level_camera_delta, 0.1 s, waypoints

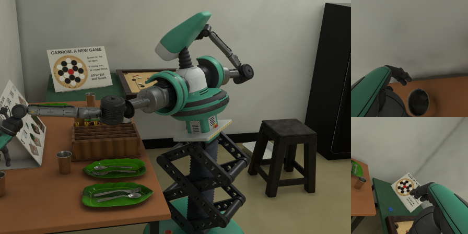R 8 461 2266, -44 88 17, -83 -47 31, 96, tips 15 -12 123, 21 106 124, 4 106 125, -13 107 122, -28 104 102. L -614 702 1246, 0 100 1, 73 -1 69, 78, tips 15 0 124, 24 -93 125, 6 -93 126, -10 -40 66, -22 -40 59. Base. Camera 816, 2 36 93, 100 -4 0

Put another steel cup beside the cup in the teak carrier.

R501500500t500500500i500500500 L497502500499502501500t500499500i500500500m500500500r500500499l500500500 B500500500
